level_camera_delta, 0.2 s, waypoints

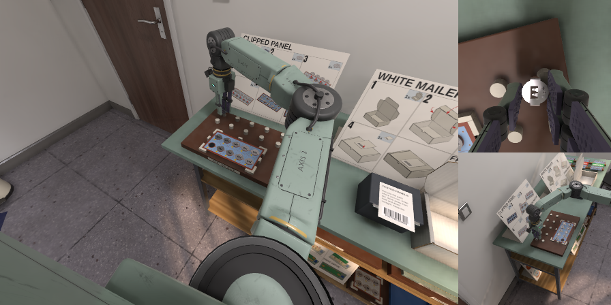R -25 448 611, 0 100 0, 70 0 72, 25. Base. Camera 517, 0 77 64, 100 0 0

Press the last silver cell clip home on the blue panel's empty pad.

R480496412499485500492 B500500500
